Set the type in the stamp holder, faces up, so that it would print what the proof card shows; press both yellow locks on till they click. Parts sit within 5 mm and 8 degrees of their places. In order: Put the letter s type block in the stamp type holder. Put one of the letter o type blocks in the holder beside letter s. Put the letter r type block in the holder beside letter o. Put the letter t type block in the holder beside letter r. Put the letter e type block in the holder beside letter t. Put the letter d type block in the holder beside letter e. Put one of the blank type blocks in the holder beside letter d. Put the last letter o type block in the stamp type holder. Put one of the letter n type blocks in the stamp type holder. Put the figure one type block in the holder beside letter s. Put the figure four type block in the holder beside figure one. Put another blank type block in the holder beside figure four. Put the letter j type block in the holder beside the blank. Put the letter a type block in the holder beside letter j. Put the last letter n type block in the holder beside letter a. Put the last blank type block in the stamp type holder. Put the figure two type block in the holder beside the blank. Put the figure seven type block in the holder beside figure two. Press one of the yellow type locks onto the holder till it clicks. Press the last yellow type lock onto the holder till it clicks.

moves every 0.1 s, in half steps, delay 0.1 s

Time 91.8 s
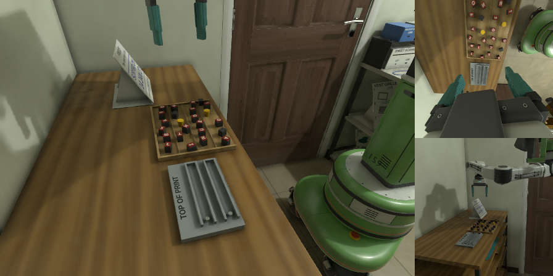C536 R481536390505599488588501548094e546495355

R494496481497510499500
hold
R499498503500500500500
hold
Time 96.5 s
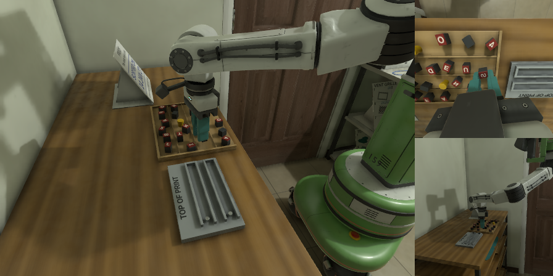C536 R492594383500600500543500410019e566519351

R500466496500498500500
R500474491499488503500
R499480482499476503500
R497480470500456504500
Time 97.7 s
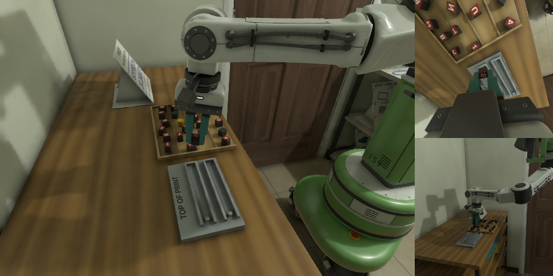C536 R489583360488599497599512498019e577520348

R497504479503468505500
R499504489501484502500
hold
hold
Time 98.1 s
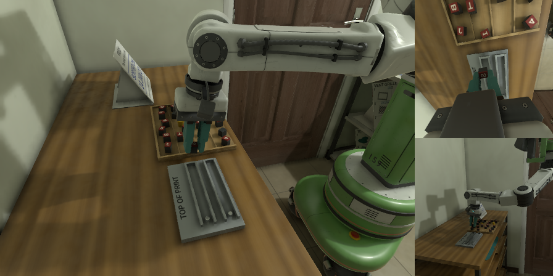C536 R488584355485599496595516526019e579523348

hold
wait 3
R496508500500502500504
R494522501500504500500
R496544500
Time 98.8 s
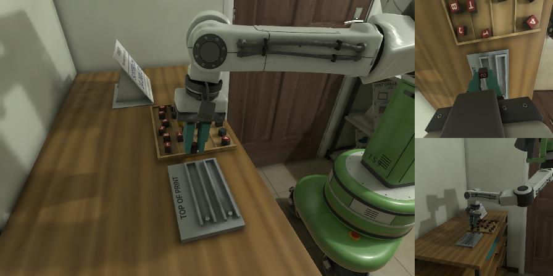C536 R488585355485599496595516526019e579523349

R498556501e497520511
R499544503
R500522500
R504508500
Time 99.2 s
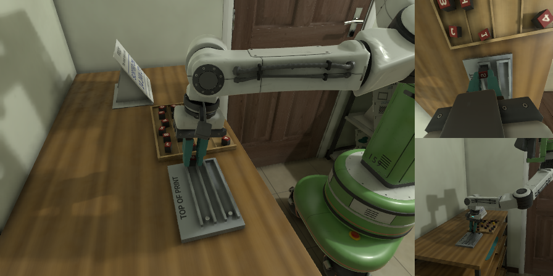C536 R487594355485599496596515525019e578527351

R507502501
hold
R504500502501500497500
R502504503504500491500
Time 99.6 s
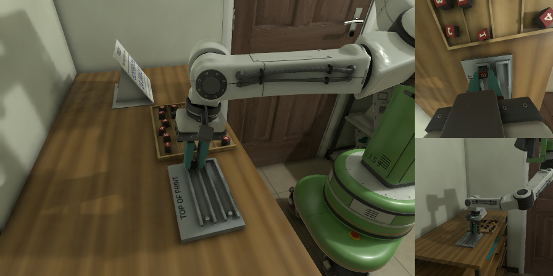C536 R488595355484599496595516525019e579528351

R500508504505502484500
R498510505504502479500
R497508506504500479500
R498504504504500486500
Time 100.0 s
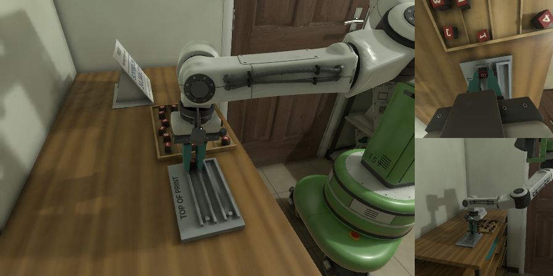C536 R487597356494600498597506525019e573527352

hold
hold
hold
R501498502500500500510
R500498500500500500507
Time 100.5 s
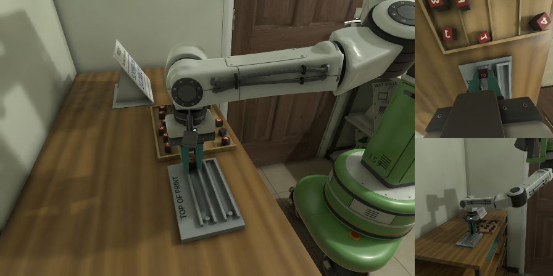C536 R487597356500600500597500525019e569526353

R500500500
hold
hold
hold
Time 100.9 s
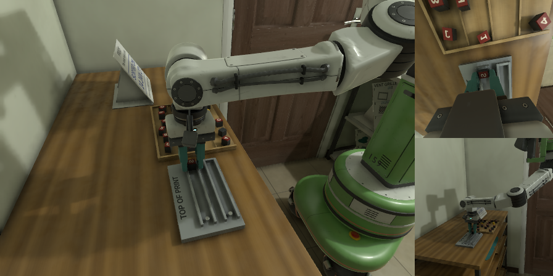C536 R487598356500600500597500525026e569526353

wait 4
R500496500
R500494500
R500488500
R501478502
R501470502
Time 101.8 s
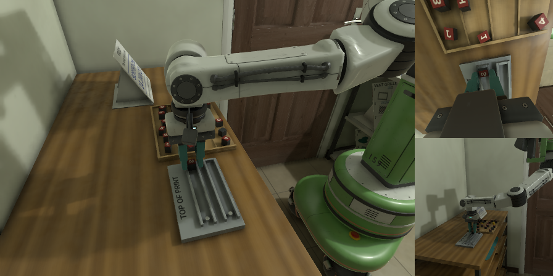C536 R487596356500600500597500525026e569525353

R499470503
R496472509500496500500
R492476523500494500500
R484482541500488500500
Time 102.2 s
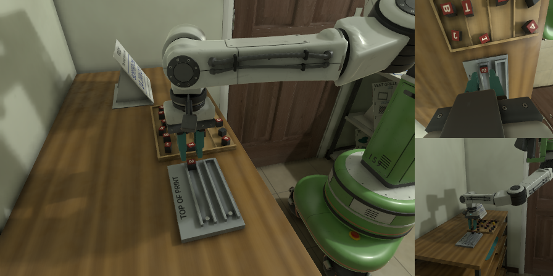C536 R487589358500600500596500526026e569523351

R475488562500480500500e467498512
R467492583500472500500e456502520
R459496599500468500500e444508532
R456500610500468500500e438512540
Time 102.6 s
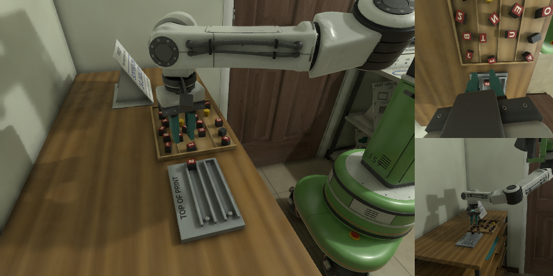C536 R480587372500600500591500542026e563523354

R457500611500468500500e436514545
R456498610500466500500e434510549
R456498610500466500500e432508555
R457502611500466500500e433508561
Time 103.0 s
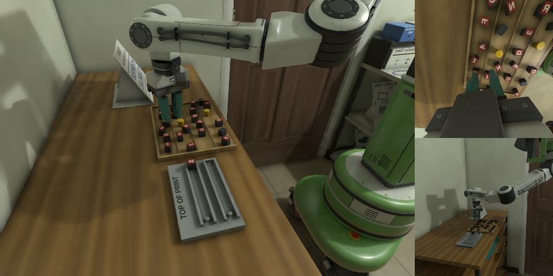C536 R470587396500600500578500563026e549525363

R457508611500466500500e435506567
R460512603500468500500
R465514589501470502500
R474514568501476502500
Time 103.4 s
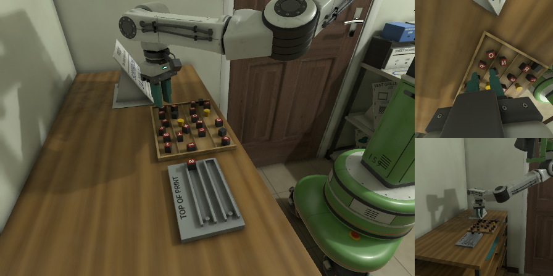C536 R461589419500600500560500580026e535527377

R481512548500484500500
R488508527500492500500
hold
hold
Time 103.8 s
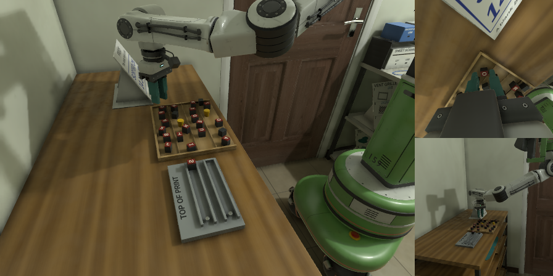C536 R458592428500600500551500586026e529528386

hold
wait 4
R500516500500504500500
R500532500500510500500
R500536500
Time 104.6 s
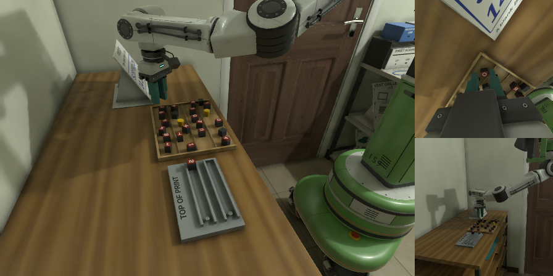C536 R457593428500600500552500585026e529529386

R502528499
R502516499
hold
hold
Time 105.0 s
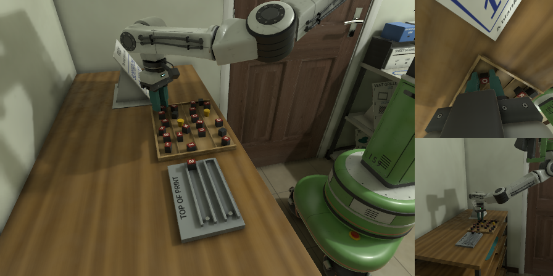C536 R458599428500600500555500583026e530531388

R500498500500500500474
R500500500
hold
hold
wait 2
